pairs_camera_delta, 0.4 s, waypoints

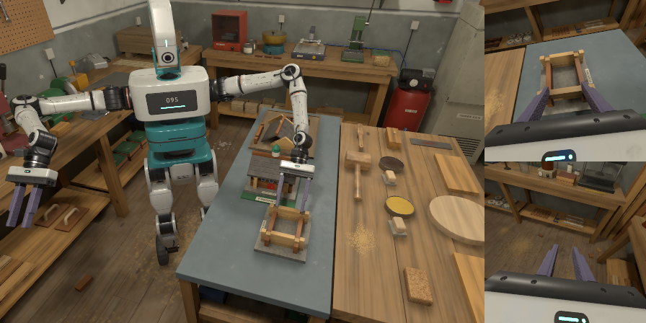R -657 182 892, -9 96 -27, -99 -7 9, 36. L 178 168 1137, -22 96 -15, -96 -18 23, 82. Base. Camera 881, 1 -81 -59

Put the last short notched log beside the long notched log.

R: position x=+0 y=+0 z=+0 | L: position x=+0 y=+0 z=+0 rotation rx=+0.5 ry=+0.0 rz=+0.0 grip=+15 | base forward=+0 left=+0 turn_left=+0.0
